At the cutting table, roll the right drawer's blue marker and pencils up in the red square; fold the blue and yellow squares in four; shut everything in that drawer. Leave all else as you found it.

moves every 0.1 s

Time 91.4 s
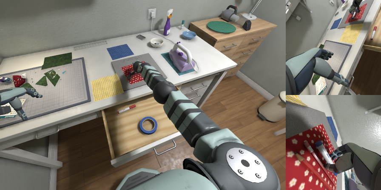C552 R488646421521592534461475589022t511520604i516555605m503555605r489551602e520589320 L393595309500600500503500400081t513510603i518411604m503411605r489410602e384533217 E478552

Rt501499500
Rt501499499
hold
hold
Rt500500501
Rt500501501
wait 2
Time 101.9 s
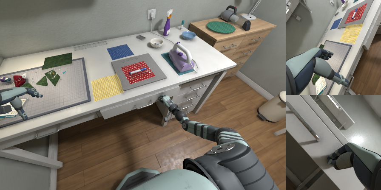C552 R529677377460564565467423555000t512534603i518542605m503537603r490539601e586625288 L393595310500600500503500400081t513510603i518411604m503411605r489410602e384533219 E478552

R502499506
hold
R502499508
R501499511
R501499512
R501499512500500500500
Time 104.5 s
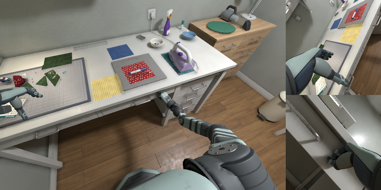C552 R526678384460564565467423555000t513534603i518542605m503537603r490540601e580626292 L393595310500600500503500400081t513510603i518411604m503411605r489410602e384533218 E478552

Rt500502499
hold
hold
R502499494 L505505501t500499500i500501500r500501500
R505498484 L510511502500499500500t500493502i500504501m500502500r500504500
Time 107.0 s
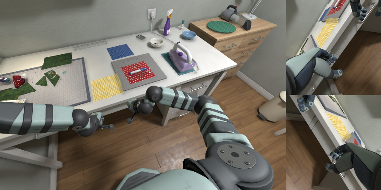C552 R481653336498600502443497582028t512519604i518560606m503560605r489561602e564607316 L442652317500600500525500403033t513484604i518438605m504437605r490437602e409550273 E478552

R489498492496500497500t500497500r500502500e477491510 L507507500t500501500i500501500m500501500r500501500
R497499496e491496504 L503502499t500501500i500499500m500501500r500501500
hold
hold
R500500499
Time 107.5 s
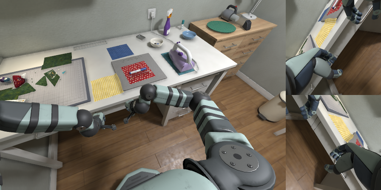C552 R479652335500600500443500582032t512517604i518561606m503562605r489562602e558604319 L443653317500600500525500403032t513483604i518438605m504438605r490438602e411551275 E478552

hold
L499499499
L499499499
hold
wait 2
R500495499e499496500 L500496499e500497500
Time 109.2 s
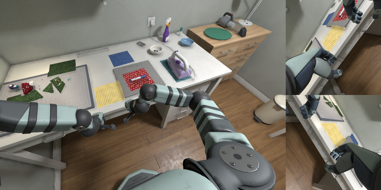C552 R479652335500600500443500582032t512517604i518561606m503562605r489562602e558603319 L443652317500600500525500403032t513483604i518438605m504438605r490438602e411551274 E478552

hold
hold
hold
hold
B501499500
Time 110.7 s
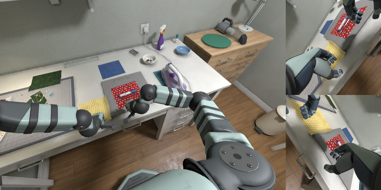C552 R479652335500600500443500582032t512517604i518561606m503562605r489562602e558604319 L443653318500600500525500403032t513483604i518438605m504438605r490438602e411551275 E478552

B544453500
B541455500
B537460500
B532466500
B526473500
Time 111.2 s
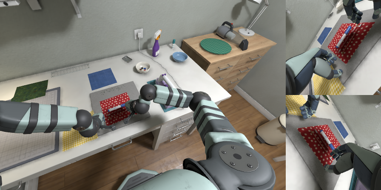C553 R479652334500600500443500582032t512517604i518561606m503562605r489562602e558604317 L443653317500600499525500403032t513483604i518438605m504438605r490438602e410551273 E478552

B518480500
B511488500
hold
hold
hold
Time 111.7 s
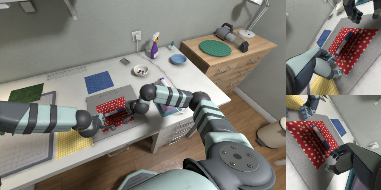C553 R479652334500600500443500582032t512517604i518561606m503562605r489562602e558604318 L443653317500600500525500403032t513483604i518438605m504438605r490438602e410551273 E478552

hold
hold
hold
E512500
E536500
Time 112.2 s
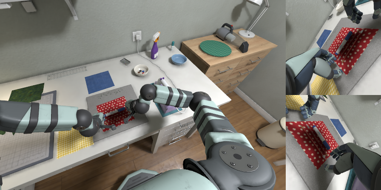C552 R480652335500600500443500582032t512517604i518561606m503562605r489562602e559604318 L444653318500600499524500403032t513483604i518438605m504438605r490438602e411551275 E479552

E564500
E580500
E575500
E550500
hold
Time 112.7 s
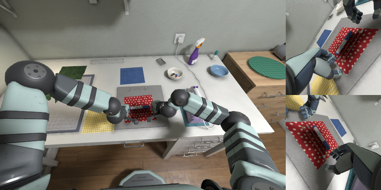C552 R517652335500600500474500597032t512517604i518561606m503562605r489562602e585604292 L476653331500600500490500400032t513483604i518438605m504438605r490438602e432551301 E498552

hold
hold
hold
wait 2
R497501497 L500502498
R495504496e498498502 L501505498
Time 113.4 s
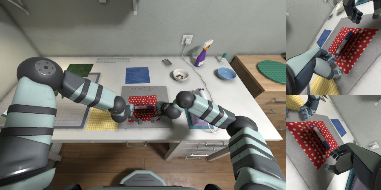C552 R520653334500600500478500597032t512517604i518561606m503562605r489562602e587604289 L480653331500600500487500401032t513483604i518438605m504438605r490438602e434551304 E500552

R494508495e498498502 L502508497
R494510496i500501500e498500501 L502511497r500499500
R493512495 L502513497
R494513495 L502514498
R496515496 L502515498
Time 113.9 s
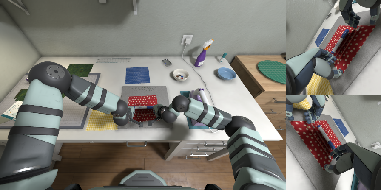C552 R517659332500600500478500597032t512517604i518562606m503562605r489562602e586605289 L481659330500600500487500401032t513483604i518438605m504438605r490437602e436557305 E500552

R498515497 L501514499501499500500
R499514498 L500513498
R500512499 L500512498
R500509501 L499508501
R499505502 L499505502
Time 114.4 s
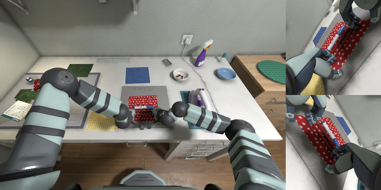C552 R516666332500600500478500597032t512517604i518562606m503562605r489562602e587607287 L481666331500600500488500401032t513483604i518438605m504438605r490437602e438562306 E500552

R499502502 L499502503
R499500503 L500500503
R499499504 L500499504m500499500
R499499504 L500499504
R500499504 L499499504
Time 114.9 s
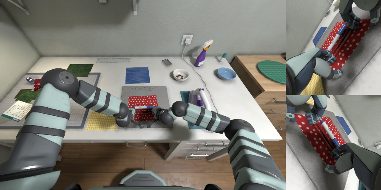C552 R516667334500600500478500597032t512517604i518562605m503562605r489562602e587607288 L481667333500600500488500401032t513483604i518439605m504438605r490437602e438563307 E500552

R500499504 L499499504
hold
hold
R499499499
hold
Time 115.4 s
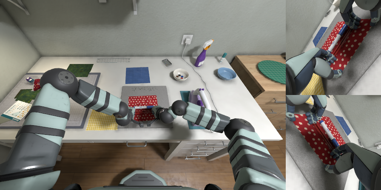C552 R516666335500600500478500597032t512517604i518562605m503562605r489562602e586607288 L481667334500600500488500401032t513483604i518438605m504438605r490437602e438562306 E500552

hold
hold
hold
L500500498
hold
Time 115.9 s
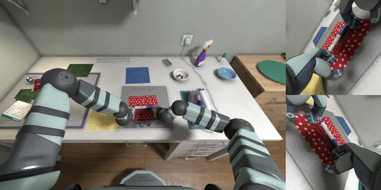C552 R516666335500600500478500597032t512517604i518562605m503562605r489562602e586607288 L481667334500600500488500401032t513483604i518438605m504438605r490437602e438562306 E500552

hold
hold
hold
hold
hold
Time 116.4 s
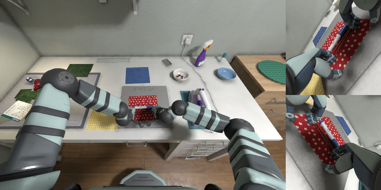C552 R516666335500600500478500597032t512517604i518562606m503562605r489562602e586607288 L481667334500600500488500401032t513483604i517438605m504438605r490437602e438563306 E500552

hold
hold
hold
hold
R500500499
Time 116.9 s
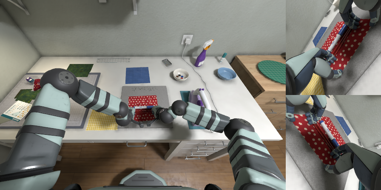C552 R516666335500600500478500597032t512517604i518562605m503562605r489562602e586607288 L481667334500600500488500401032t513483604i517438605m504438605r490437602e438562306 E500552

R500501499 L500501499
R500502499 L500502499
R500503499
L499502499i501500500
hold
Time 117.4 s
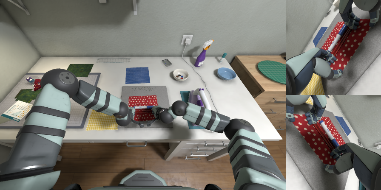C552 R516667336499600500478500598032t512517604i518562605m503561605r489562602e587607288 L481667334500600501488501401032t513483604i517438605m504438605r490437602e438563307 E500552

R500503498m500501500
L500503499
L500502499m499500501
Li500499501
hold
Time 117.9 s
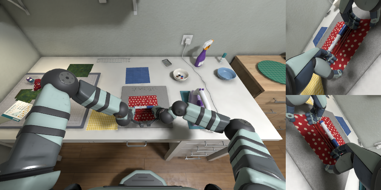C552 R516667336499600501478499598032t512517604i517562605m503562605r489562602e587607288 L481667335500600501488501401032t513483604i518439605m503438605r490437602e438563307 E500552

hold
hold
Rt500502500i500499500m500499500r500499500 Lt500498500i500501500m500501500r500502500
Rt501504500i500498500r500495500 Lt500497500i500503500r500505500
Rt501512498i500493499m500497500 L499502498t500490498i500507498m500503499r500508500
Rt500502500i500497500r500498500 Lt502478494i500514496m501507498
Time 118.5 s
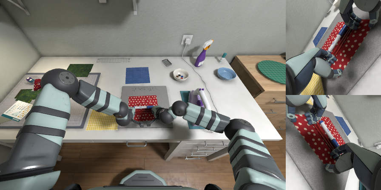C552 R516667336499600501478499598027t513521604i518561605m503561605r489558602e587607288 L481667335500600501488501401027t513480604i517440605m503440605r490442602e438563307 E500552

R500502498t501508498i500494499m500497499r500497500 Lt503468487i500521493m501511497
Rt501516495i500489497m500494498r500497500 Lt503475490i500515495r500503500
Rt503527489i499482495m500491498 Lt501491497i500506499m500506499r500504500
R500502497t504529485i499481493m501490497r500497500 L500501499t499519507i500491503m499495503r500498500
Rt499487505i500506503m500501502r500499500 Lt499517507i500493503m499496503r500499500
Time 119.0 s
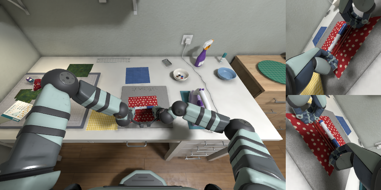C552 R516667335500600500478500597000t514543597i517548602m503552603r490555602e587607288 L481667334500600500488500401000t514461599i518453603m504450603r490447602e438563307 E500552

R500501499t499485506i501505502r500499500 Li500492503
R500502500t499484507i501506503m500503503r500499500 Lt499505502i500495502m500498502r500502500
Ri501505502m500503502r500498500 L499503500t500499501i500498501m500499501r500504500
Rt500504500i500501501m500501501r500496500 Lt501492498i500502500m500501500r500506500
Rt501513496i500496499m500498500r500496500 Lt501487495i500506498m500503499
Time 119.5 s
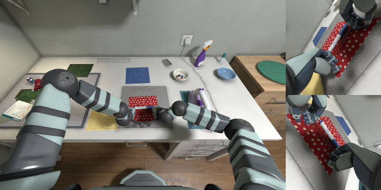C552 R516667336499600500478500597008t513531603i517550604m504552604r490552602e586607289 L481667335500600501488501401009t513470604i518449605m503448605r490449602e438563307 E500552

R500502500t502523490i500490496m500495498 L499502500t502484494i499508498m500504499
Rt504528484i499484493m500492497r500498500 Lt502480490i499512495m500506497
Rt503518490i499488495m500494498r500498500 Lt502483491i499511495m500506498r500501500
R500499498t503513493i500489496m500496499r500498500 L499499498500500500500t499512505i500498502m500498502r500498500
Rr500498500 Lt501505503i500501500m500498502r500501500
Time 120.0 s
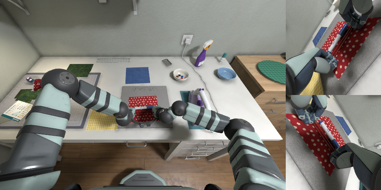C552 R516667335500600500478500597000t512544599i516548604m504547603r490548602e586607288 L481667334500600501488501401000t513457600i517452604m503453603r490452602e438563307 E500552

Rt504513493i500487495m500496499r500498500 Lt502493497i500509497m501502500r500503500
Rt503514493i499487495r500498500 L500500500t504477488i500515494m501508497r500504500
Rt503514492m500495498 Lt503479488r500503500
Rt501485505i501503502m500503502r500504500 Lt500512504i499496502m500496502r500496500
Rr500504500 Li498494502
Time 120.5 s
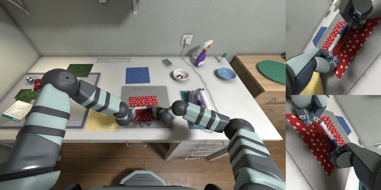C552 R516667335500600500478500597000t512543600i518547604m503547604r490546602e586607288 L481667334500600500488500401000t513457600i520456604m504454604r490454602e438563307 E500552

Ri500504502 Li498494502
Ri500504501 Li499496501
Rt500497501i500504501 Lm499498500
Ri500505501 Lt500503500i499497500
hold
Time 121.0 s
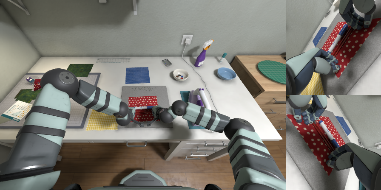C552 R516667336500600500478500597006t513530604i518549605m503549605r490550602e586607288 L481667334500600501488501401006t513469604i517451605m503450605r490450602e438563307 E500552

Rm500502500 Lt500503500i499497500
Rt500498501m500502501 Lt500503501i500497501
Ri500505502 Lm500500501
Rm500500501 Lt500503501
Rt500502500i500499500m500497500r500497500
Rt500505500i500494500m500495500r500495500
Rt500506500m500494500 Li500499501
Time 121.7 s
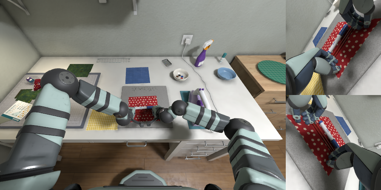C552 R516667336499600500478500597004t513531605i517548606m503548606r489548602e586607288 L481667335500600501488501401009t513472605i517449605m503451605r490450602e438563307 E500552

R500501499500500500500t500506500i500494500m500494500r500495500 Li501499501m501500500
Rt500506500i500492498m500494500r500495500
Rt500506500m500494500r500495500
Rt501509497m500497498r500495500
Rt503526490i498485494m501492496
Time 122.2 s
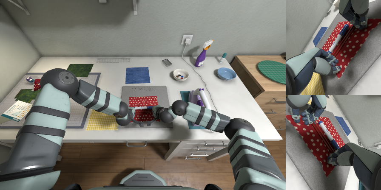C552 R516666336499600500478500597000t512536606i518543606m503541606r489540602e587607288 L481667335500600501488501401009t513472605i518450606m504451605r490450602e438563307 E500552

Rt505538479i497478488m501489493 Lt499500500i500499500m499500500
Rt507541475i496475486m501488493 Lt500499500
Rt507537476
hold
Lt500498500i500499500
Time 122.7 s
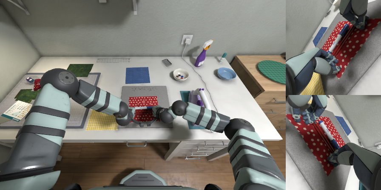C552 R516667336499600500478500597000t512543604i519540605m504540605r489538602e587607288 L481667334500600501488501401009t513472605i518450606m503451605r490450602e438563307 E500552

hold
hold
Lt500498499
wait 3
Lt500501500i500500499
Lm501499500
hold
Li500500501
hold
Lt500502501
hold
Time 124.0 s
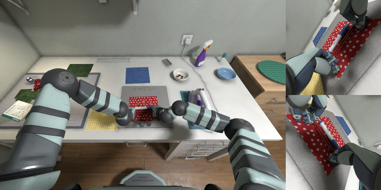C552 R516667336499600500478500597000t512543604i518540605m504540605r489538602e587607288 L481667334500600501488501401008t513471604i518451605m504450605r490450602e438563307 E500552

Lm499500500
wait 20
Li500499500
Lt499502500
hold
hold
R499498499 L500499498
R499496499 L500497499
R499494500 L500495500
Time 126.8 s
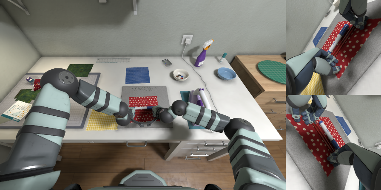C552 R516666335500600500478500597000t512543604i518540605m504540605r489538602e586606288 L481667334500600500488500401009t512472604i518450605m503450605r490450602e438562306 E500552

R500493501i496478487 L499493500t501499500
R499492501 L499492500i500501500
R499492501 L500492501
R499493501t501494501i499502501m499502501r500504500 L500493502
R500495501
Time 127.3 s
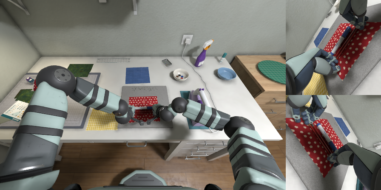C552 R516663336500600500478500597000t512542604i518541605m504540605r489539602e586605289 L481663335500600501488501401008t513471604i518451605m503450605r490450602e437559306 E500552

Ri499501500r500503500 L500498500
Rt501501499i500496499m500501500
Rt501503498m500500499
Rt501501499i500497499m500501500
Rt500499500i500498500
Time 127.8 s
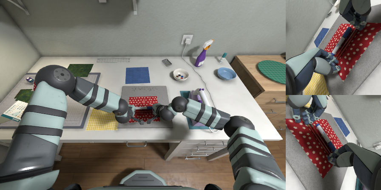C552 R516663337499600500478500597000t512539603i519543606m503541605r489542602e586605290 L481663335500600500488500401008t513471604i518451605m503450605r490450602e437559306 E500552

hold
Rt500500499
Rt500499500m499501501
hold
Rt500500499
Rt500500499
hold
Rt500501499
Rt500502500
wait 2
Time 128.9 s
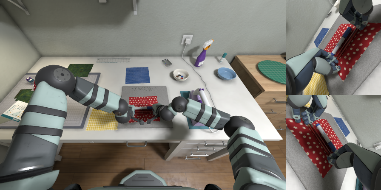C552 R516663337499600500478500597000t510537603i519541605m502542606r489542602e586605290 L481663335500600500488500401008t513471604i518451605m503450605r490450602e437559306 E500552

Rt500501499
Rt500500499i500501500
hold
Rt501502499m501499499
Ri501501500
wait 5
Rt500502500
hold
hold
Rt500502499
hold
Ri501502501
hold
Rt500501499
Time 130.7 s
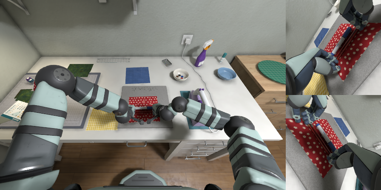C552 R516663337499600500478500597000t511537602i520541605m503542605r489542602e586605290 L481663335500600500488500401008t513471604i518451605m503450605r490450602e437559306 E500552

Ri500501500
hold
Ri499500500
hold
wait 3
R500503499r500501500 L499503499t500498500i500501500r500501500
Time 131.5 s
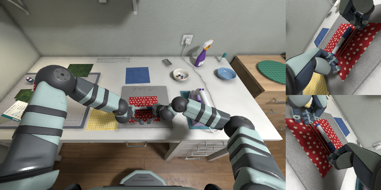C552 R516663337499600500478500597000t511537602i519542606m503542605r489542602e586605290 L481663335500600500488500401008t513471604i518451605m503450605r490450602e437559306 E500552

R500507500t499498501i500502501m500501500r500502500 L500507499t500496499i500502499m500501500
R500509500t499491501i501507501m500506500r500506500 L500509499t500497499i500501499m501500500r500500499
R500508500t499488501i501510501m500508500r500510500 L500508499t500501500i500498500m500499500r500498500
R500505499i501510501m500508500r500508500 L500505499t500504501i500496501m500498500r500497500
Rt500494501i500509500 Lm500498500
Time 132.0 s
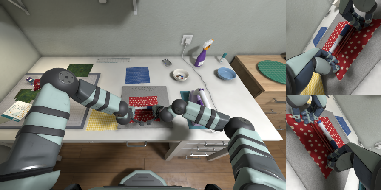C552 R516667337500600500478500597005t510529603i519546607m503548605r489549602e586606289 L481667335500600500488500401006t513469604i518451605m503450605r490450602e438562306 E500552

Rt501498501i499509499
Ri498509498 Lt500502500
Rt502501501i498507498
hold
Rt502504499i500498500m501499500r500497500 L500499500
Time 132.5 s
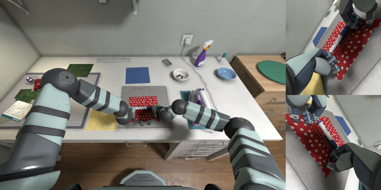C552 R516667337499600500478500597015t511525604i517555605m503551605r489552602e586606289 L481667335500600500488500401012t513473605i518449605m504449605r490448602e438562306 E500552

Rt502512496i500491499m501497499r500495500
Rt503520493i500486497m501494498r500495500
Rt503519492i500487496m500494497
Rt500492503i500504502m500503501r500504500
Ri500505502
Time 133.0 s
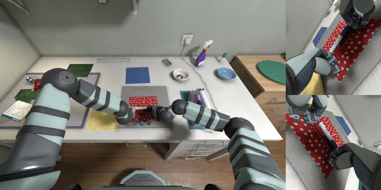C552 R516667337499600500478500597000t513540600i518546603m504546603r489547602e586606289 L482667336500600500488500401012t513473605i518449605m504449605r490448602e438562306 E500552

hold
R500500499 L500500499
R500501499 L500501499
hold
R500502499t500498500i500501500 L499502499
